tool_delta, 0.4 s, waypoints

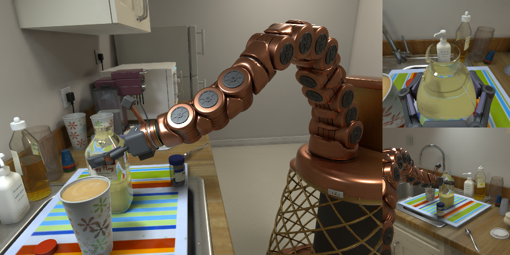R -234 241 554, -95 30 3, 3 -3 100, 83. Camera 411, -2 32 95, 100 5 0

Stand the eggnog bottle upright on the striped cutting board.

R497501500501498502513
